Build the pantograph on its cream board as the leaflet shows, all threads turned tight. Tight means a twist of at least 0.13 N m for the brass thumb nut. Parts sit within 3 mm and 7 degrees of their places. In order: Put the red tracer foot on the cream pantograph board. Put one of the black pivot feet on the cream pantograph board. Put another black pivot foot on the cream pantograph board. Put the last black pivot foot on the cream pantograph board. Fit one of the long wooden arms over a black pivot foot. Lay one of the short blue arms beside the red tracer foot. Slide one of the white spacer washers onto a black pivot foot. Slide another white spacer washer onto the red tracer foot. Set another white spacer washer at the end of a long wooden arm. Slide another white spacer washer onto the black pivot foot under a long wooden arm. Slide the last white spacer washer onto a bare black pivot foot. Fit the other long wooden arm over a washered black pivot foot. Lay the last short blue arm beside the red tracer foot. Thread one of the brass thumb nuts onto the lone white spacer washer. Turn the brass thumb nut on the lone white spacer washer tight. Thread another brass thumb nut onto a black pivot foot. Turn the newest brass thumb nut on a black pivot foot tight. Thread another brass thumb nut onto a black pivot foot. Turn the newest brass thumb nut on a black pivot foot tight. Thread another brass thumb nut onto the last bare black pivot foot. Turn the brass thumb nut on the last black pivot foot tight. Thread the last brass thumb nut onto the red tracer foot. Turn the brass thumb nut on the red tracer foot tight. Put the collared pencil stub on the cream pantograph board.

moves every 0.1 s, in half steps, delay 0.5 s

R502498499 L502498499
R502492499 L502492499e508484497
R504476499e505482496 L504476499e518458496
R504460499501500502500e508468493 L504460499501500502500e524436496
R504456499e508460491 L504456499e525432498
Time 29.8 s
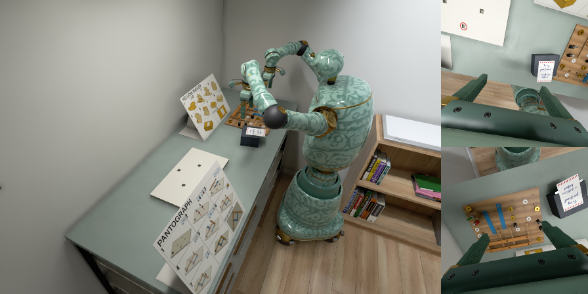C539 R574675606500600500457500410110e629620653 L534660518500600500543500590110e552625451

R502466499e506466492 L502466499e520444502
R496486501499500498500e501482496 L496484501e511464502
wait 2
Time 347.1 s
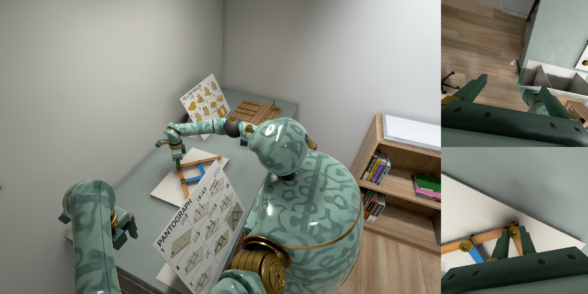C539 R445722484500600500497500600022e516652474 L435651327500600500544500590110e467615265

R503500501502614499500
R503500501502616499500
R502500499502614499500
R503500501500614500500
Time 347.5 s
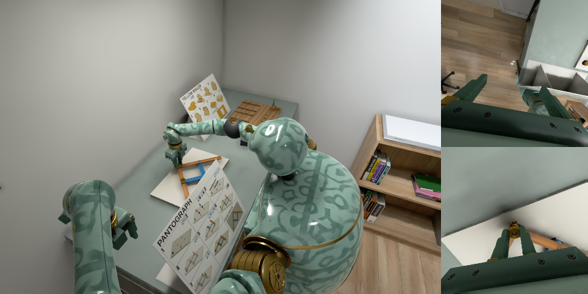C539 R445722484500600500571500570022e515653474 L435651327500600500544500590110e467615265

R502500499500614500500
R503500501500614500500
R500500500500616500500
R501500502500614500500
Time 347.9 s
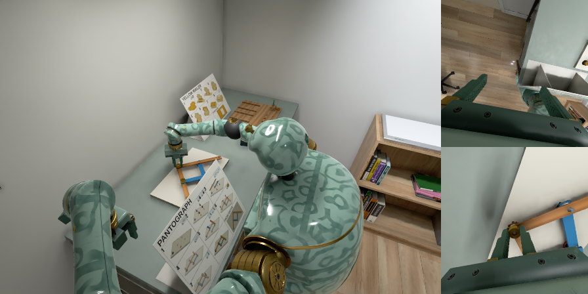C539 R445722485500600501600500495022e516655474 L435651327500600500544500590110e467615265

R500500500500614500500
R501500502500614500500
R503500501500610500500
R503500501500582500500
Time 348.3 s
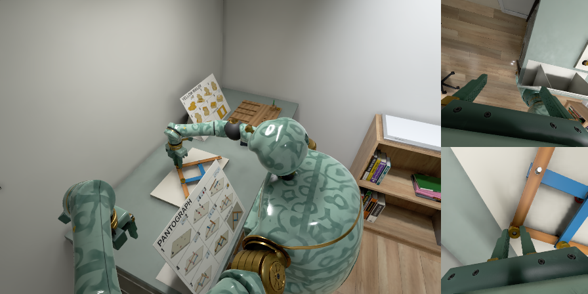C539 R445722485500600501564501423022e516656474 L435651327500600500544500590110e467615265

R501500502500550500510
R501500502500524500508
hold
R501498497
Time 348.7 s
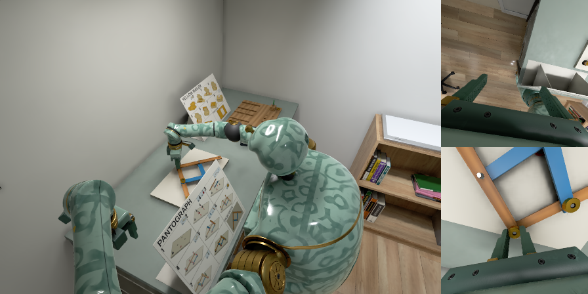C539 R445722484500600501488501401022e516657474 L435651327500600500544500590110e467615265

R501498497502492499500
R502498499500456500500
R500498500500416500500
R500498500500396500500
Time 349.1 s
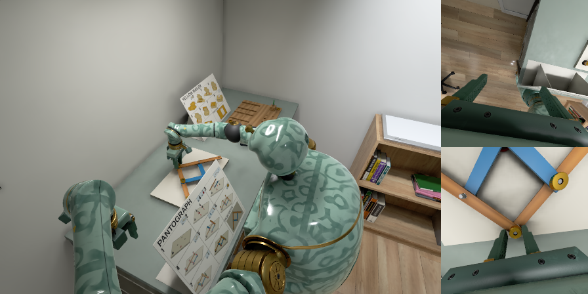C539 R445722485500600500465500406030e516658474 L435651327500600500544500590110e467615265

R500498500500392500500
R502500499500392500500
R502500499500392500500
R500498500500392500500
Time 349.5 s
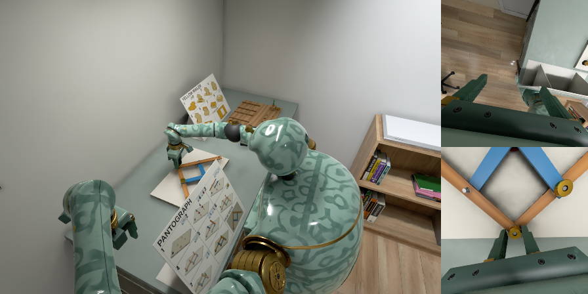C539 R445722485500600501495501400030e516657474 L435651327500600500544500590110e467615265

R500498500500392500500
R502498499500392500500
R502498499500390500500
R500498500500392500500
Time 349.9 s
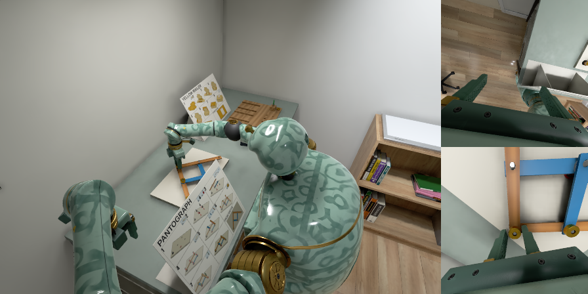C539 R445722485500600501567501425030e516656474 L435651327500600500544500590110e467615265

R500500500500392500500
R500500500500392500500
R502498499500392500500
R502498499500390500500
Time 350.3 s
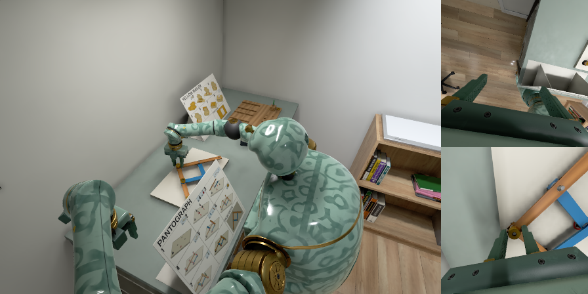C539 R445722485500600501600500495030e516654474 L435651327500600500544500590110e467615265

R502498499500392500500
R500498500500390500500
R500498500500392500500
R500500500500392500500
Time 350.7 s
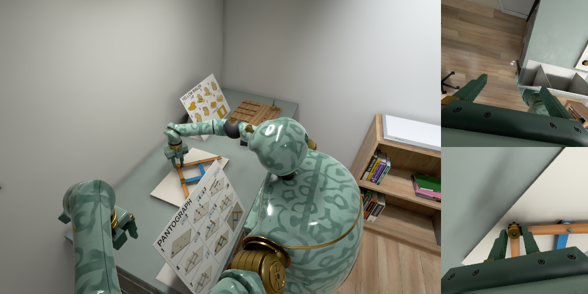C539 R445722485500600501574499567030e515653474 L435651327500600500544500590110e467615265

R502500499500400500500
R500498500500436500500
R500498500500474500500
hold
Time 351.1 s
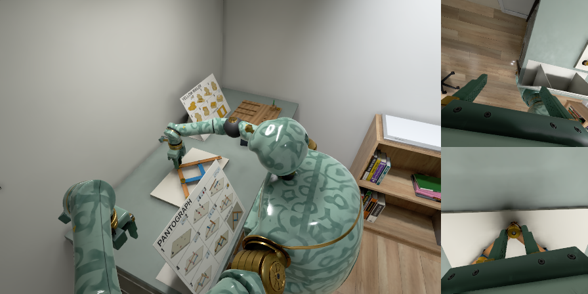C539 R445722485500600501505499600030e515652474 L435651327500600500544500590110e467615265

R502500499500500500486
hold
hold
hold
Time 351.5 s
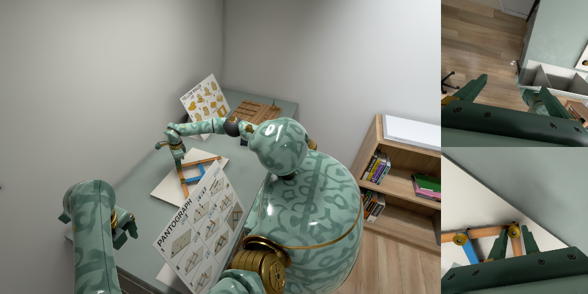C539 R445722485500600501458499591030e515651474 L435651327500600500544500590110e467615265

hold
R500498500500502500492
hold
hold
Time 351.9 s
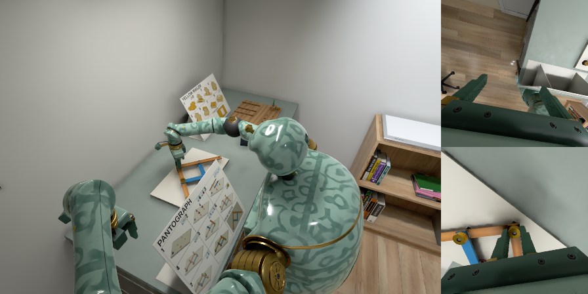C539 R445722485500600501458499591022e515651474 L435651327500600500544500590110e467615265

R502498499501542502500
R503498501501584502500
R501498502500602500500
R500498500500604500500e499512498
R500498500500606500500
R501498502501606502500
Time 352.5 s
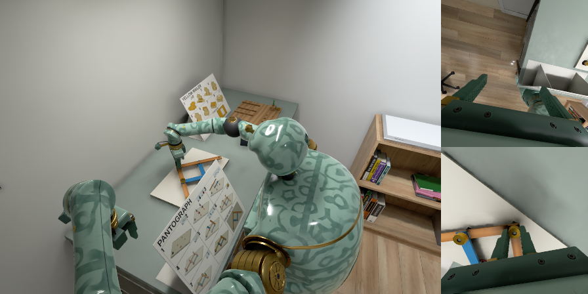C539 R445722485500600501461499592022e515651474 L435651327500600500544500590110e467615265

R501498502500604500500
R501498502500604500500
R501498502500606500500
R501498502503606501500
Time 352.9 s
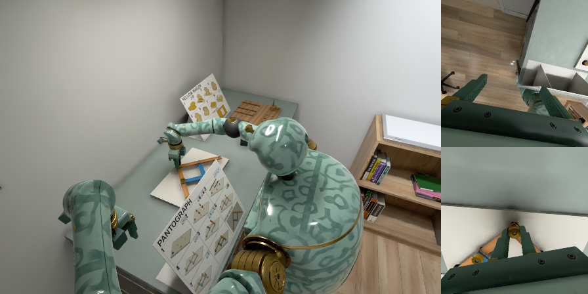C539 R445722484500600501532499595022e515653474 L435651327500600500544500590110e467615265

R501498502503604501500
R501498502501606502500
R503498501500606500500
R503498501500600500500
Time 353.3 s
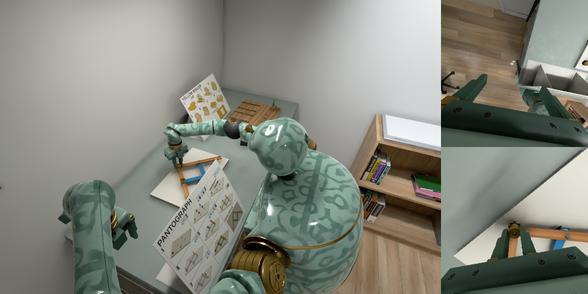C539 R445722484500600500588499547022e515654474 L435651327500600500544500590110e467615265

R503498501500578500500
R502498499500550500500
R502498499500524500500
hold
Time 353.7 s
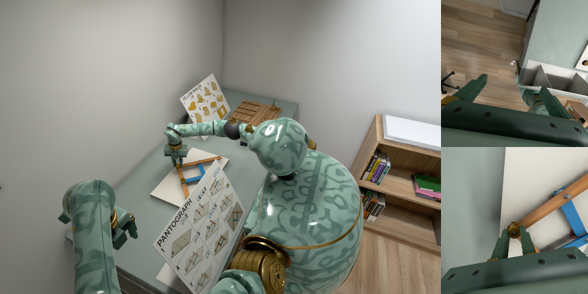C539 R445722484500600501596500473022e516655474 L435651327500600500544500590110e467615265

hold
R499498498500502500500
hold
hold
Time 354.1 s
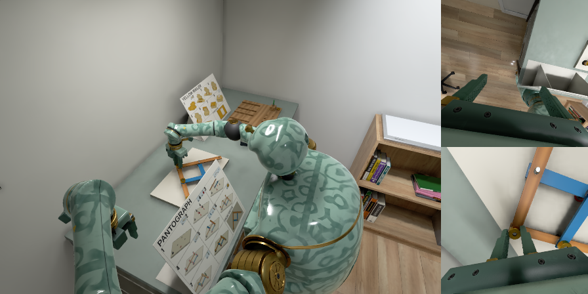C539 R445722485500600501573500432024e516656474 L435651327500600500544500590110e467615265

R500498500500502500510
R500498500500502500508
hold
hold
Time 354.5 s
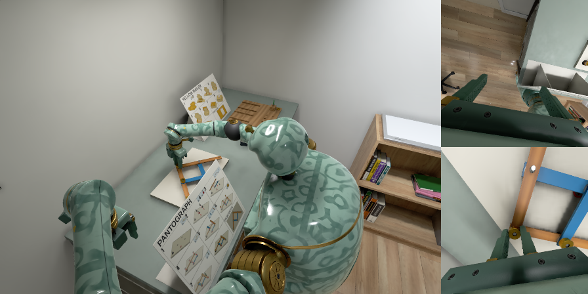C539 R445722485501600501572500431024e516656474 L435651327500600500544500590110e467615265

R502498499
R502484499
R504464499501496502500
R514434493500482500500
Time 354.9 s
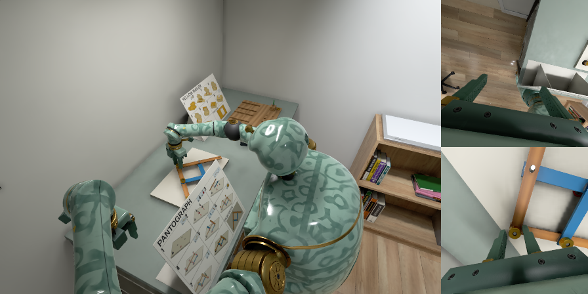C539 R445722485501600501572500430032e515656474 L435651327500600500544500590110e467615265

R529410486500462500500
R545394478500438500500
R561388468499418498500
R570388465499406498500
R574390462499400498500
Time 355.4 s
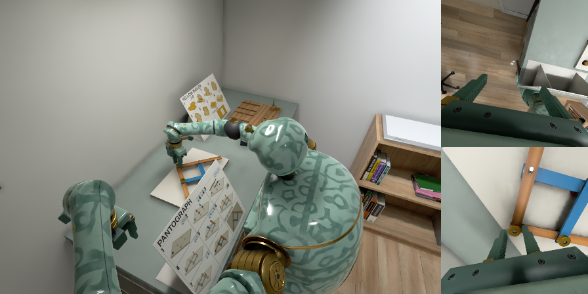C539 R445717484500600501573501432032e518652477 L435651327500600500544500590110e467615265

R572390464499400498500
R572388463499400498500
R570392465499404496500
R565402467499412496500
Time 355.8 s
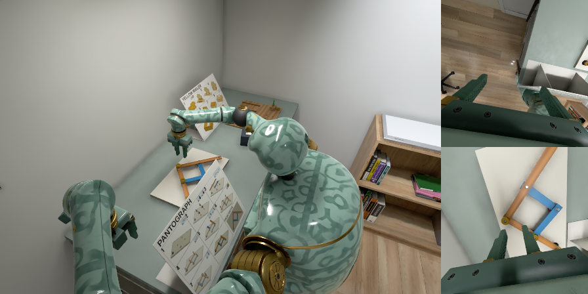C539 R455695479500600502596501473032e529638486 L435651327500600500544500590110e467615265

R550422474499432498500
R532448483499456498500
R516476492499478498500
R506492498
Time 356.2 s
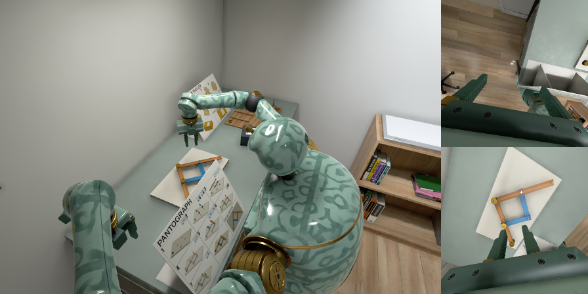C539 R469673472499600501590500543032e541624490 L435651327500600500544500590110e467615265

hold
hold
hold
B499497500
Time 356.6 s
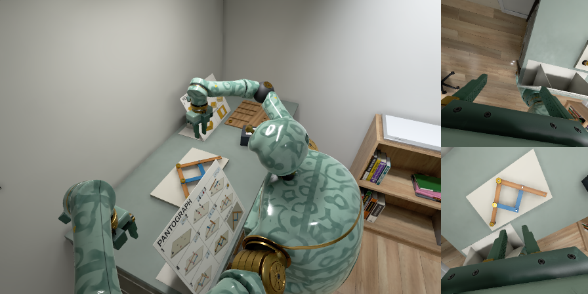C539 R478658467500600501565499576032e546617490 L435651327500600500544500590110e467615265

B498492500
B497486500
B496480500
B495474500
B494469500
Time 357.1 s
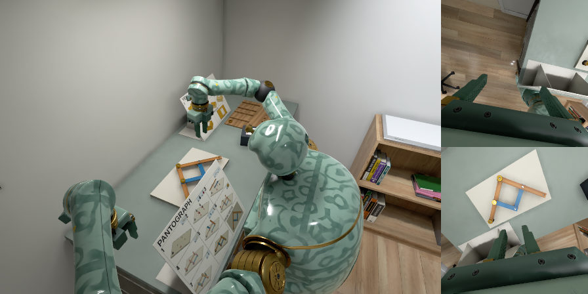C539 R479658467500600501563499577032e546617490 L435651327500600500544500590110e467615265

B493464500
B492460500
B491455500
B490452500
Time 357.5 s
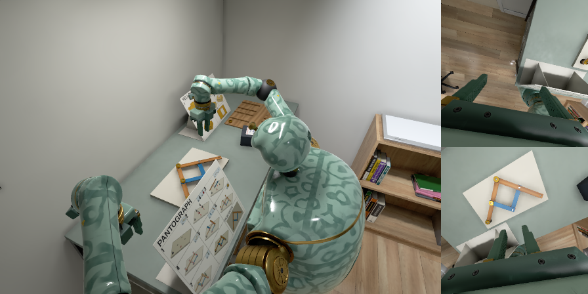C539 R483658473500600501564499577032e551617497 L439651332500600500544500590110e472615271

B489448500
B489446500
B488443500
B488442500
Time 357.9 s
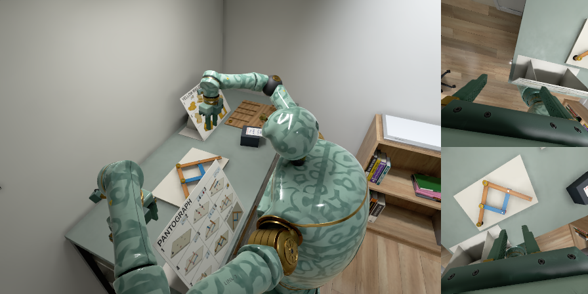C539 R492658485500600501564499577032e562617510 L449651345500600500544500590110e482615285

B487440500
B488440500
B488440500
B488441500
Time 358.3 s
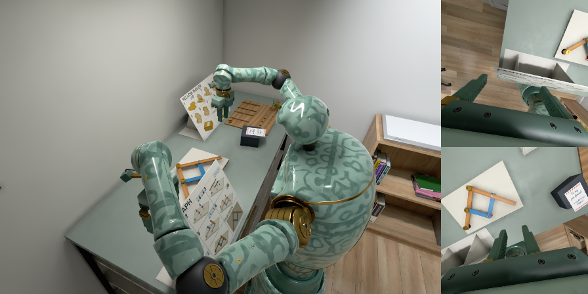C539 R506658503500600501564499577032e575617528 L463651363500600500544500590110e496615303

B488443500
B489445500
B489447500
B490450500
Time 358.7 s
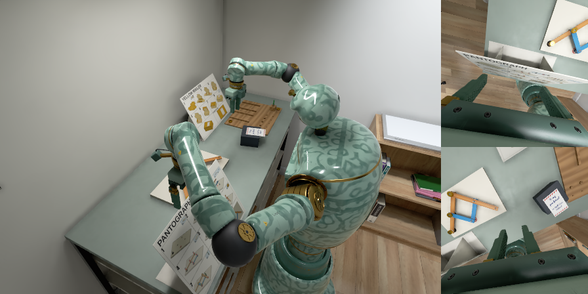C539 R522658524500600501564499577032e591617549 L478651383500600500544500590110e512615324

B490454500
B491458500
B492463500
B494468500
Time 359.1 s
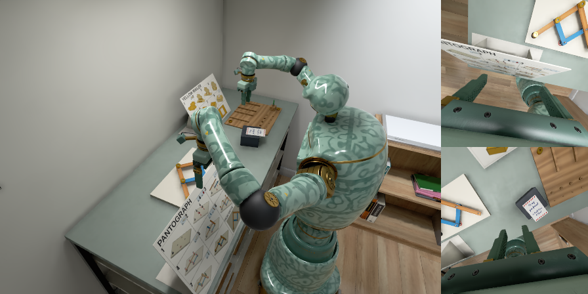C539 R536658543500600501564499577032e606617568 L493651402500600500544500590110e526615343

B495473500
B496479500
B497485500
B498491500
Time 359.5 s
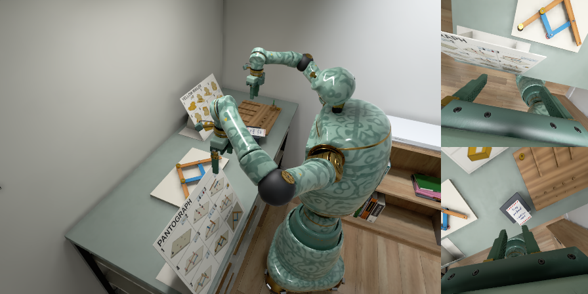C539 R548658558500600501564499577032e617617582 L505651418500600500544500590110e538615357

hold
hold
R502498499
R508498512500498500500
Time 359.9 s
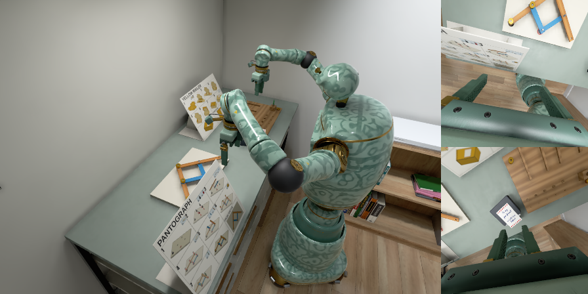C539 R555658567500600501564499577032e622617590 L511651427500600500544500590110e543615365

R521500529500494500500
R536500555500490500500
R552500577500486500500
R562500593500484500500
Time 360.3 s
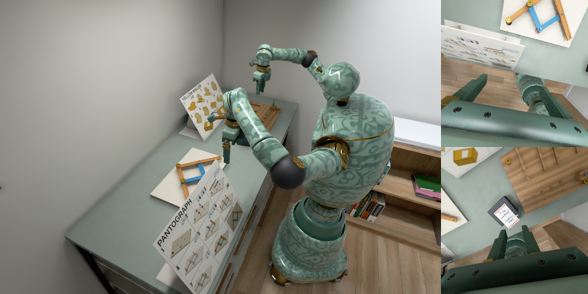C539 R555658568500600501564499577032e623617591 L512651427500600500544500590110e544615365

R566506600500482500500
R566524600500482500500
R565546598502482499500
R562566593502484499500
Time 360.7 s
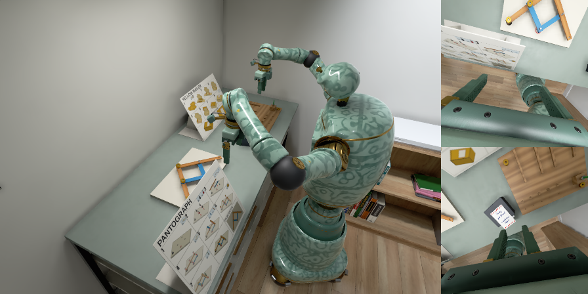C539 R560658576500600501560499580032e632618594 L512651427500600500544500590110e544615365

R558580588502484499500
R556586584500484500500
R556590584500484500500
R554588583502486499500
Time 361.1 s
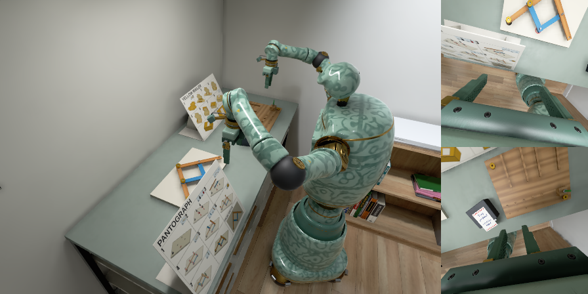C539 R574662597500600500549500587032e647623598 L512651427500600500544500590110e544615365

R553586581502486499500
R553588581502486499500
R553588581500486500500
R553590581500486500500
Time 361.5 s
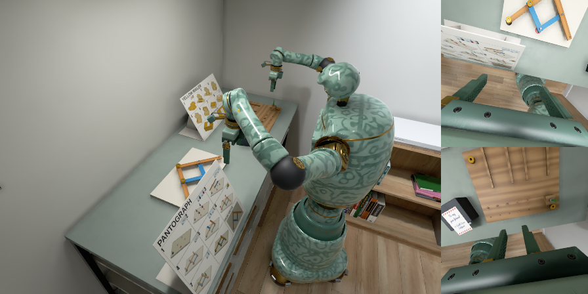C539 R586679615500600500538500593032e658633600 L512651427500600500544500590110e544615365

R550590578503486501500
R541590564503488501500
R528584545503492501500
R515564525
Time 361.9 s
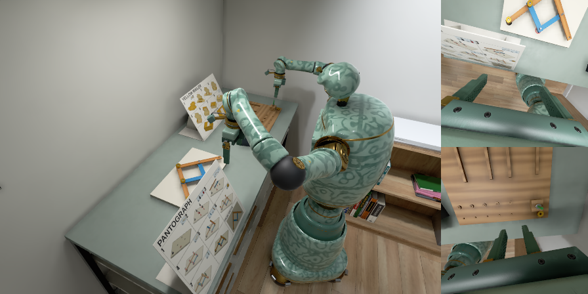C539 R598698633501600501528499596032e662639600 L512651427500600500544500590110e544615365

R503540509
R498516501
R497506499500500500500
hold
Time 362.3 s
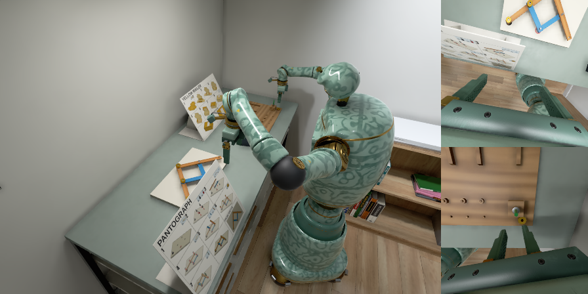C539 R608717647501600500519499598032e659644600 L512651427500600500544500590110e544615365

R500498500
R500498500e496494501
R500504500e496494499
R500512500
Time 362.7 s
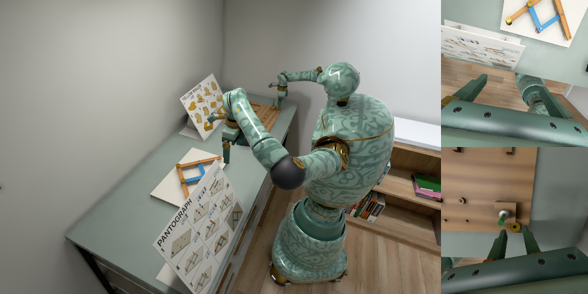C539 R609724649501600501518499598032e658646601 L512651427500600500544500590110e544615365

R502524499
R500530500
R500526500
R500518500
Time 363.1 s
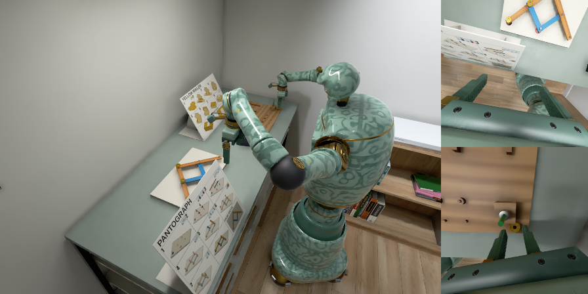C539 R609724650501600501518499598032e657645601 L512651427500600500544500590110e544615365

hold
hold
hold
R500500500500500500468
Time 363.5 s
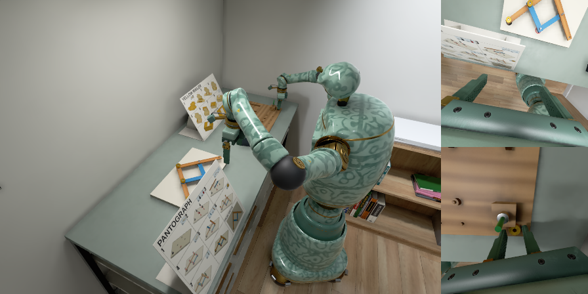C539 R609730650501600501518499598032e655647601 L512651427500600500544500590110e544615365

hold
hold
hold
hold
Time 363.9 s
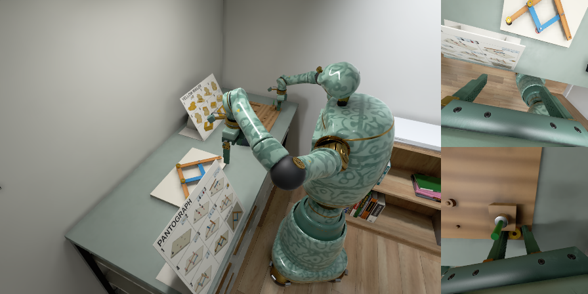C539 R609731650501600501518499598032e655648601 L512651427500600500544500590110e544615365

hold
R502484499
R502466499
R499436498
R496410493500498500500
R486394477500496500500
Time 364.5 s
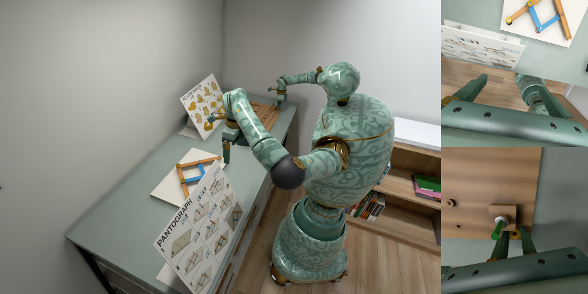C539 R609731650501600501518499598023e655648601 L512651427500600500544500590110e544615365

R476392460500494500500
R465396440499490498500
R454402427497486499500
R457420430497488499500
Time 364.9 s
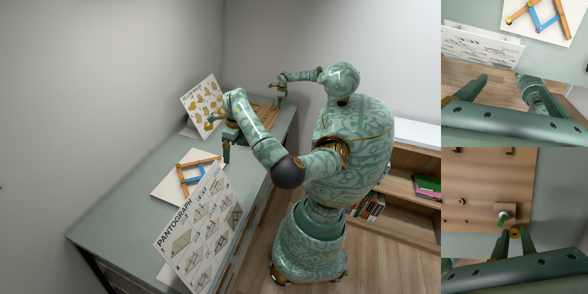C539 R609719649500600501517499599024e659644600 L512651427500600500544500590110e544615365

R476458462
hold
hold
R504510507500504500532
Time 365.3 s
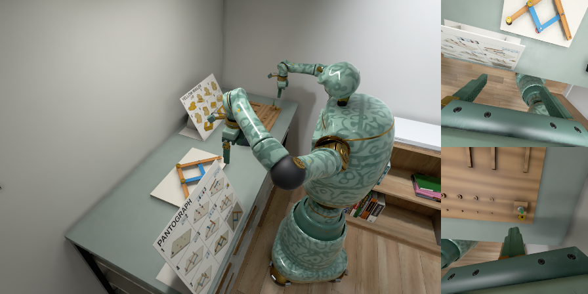C539 R601698638500600501510499599000e663639600 L512651427500600500544500590110e544614365

R508522512500510500500
R517544524500518500500
R523566536500526500500
R528586545500532500500
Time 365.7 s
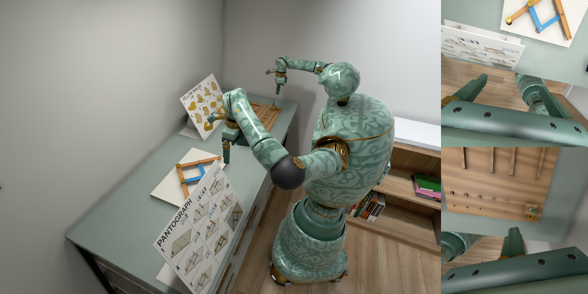C539 R598692634501600501508499600000e662637600 L512651428500600500544500590110e544615365

R528592545501532502500
R524590540501528502500
R520578533501524502500
R513556519500516500500
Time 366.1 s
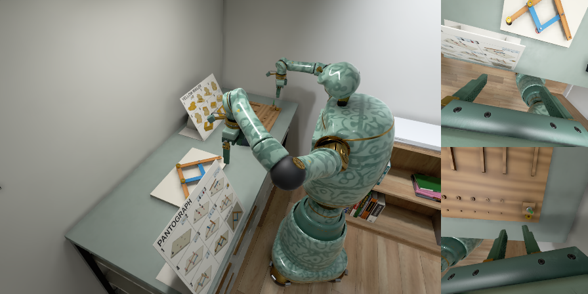C539 R601701639501600501520499598032e662640600 L512651427500600500544500590110e544615365

R507534508
hold
R500502500
hold
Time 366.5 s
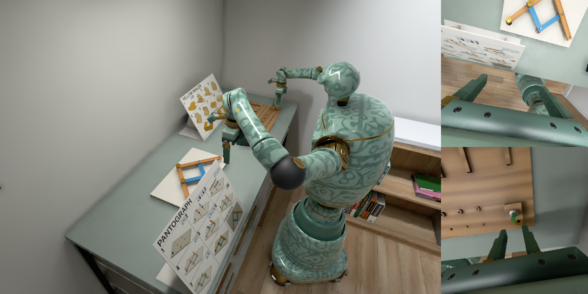C539 R606720647501600500540500592032e658645601 L512651427500600500544500590110e544615365

R500500500
hold
R500504500
R499512498
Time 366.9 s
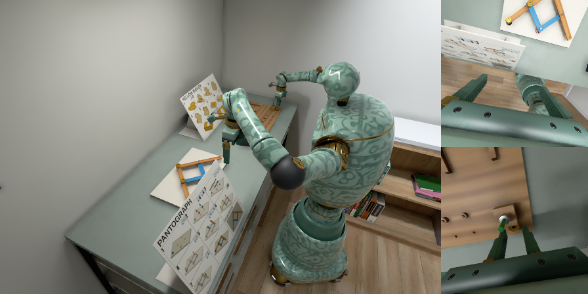C539 R607724648501600500542500591032e657646601 L512651427500600500544500590110e544615365

R499524498503502501500
R499530498
R499526498
R500518500
R500508500
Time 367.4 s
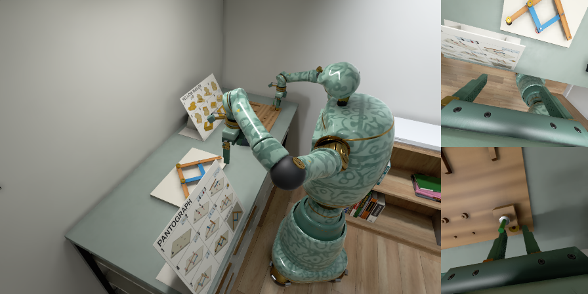C539 R607726648501600500542500591032e656647601 L512651427500600500544500590110e544615365

hold
hold
R502498499500500500468
hold
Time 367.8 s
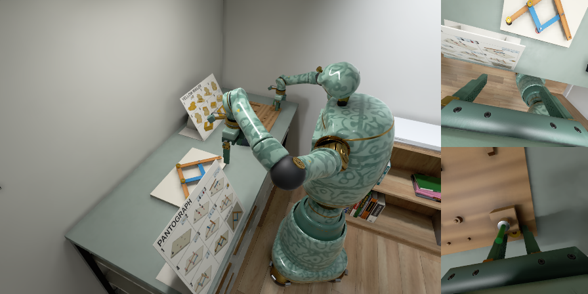C539 R607731648500600501543499590032e655649601 L512651427500600500544500590110e544615365

hold
hold
hold
hold
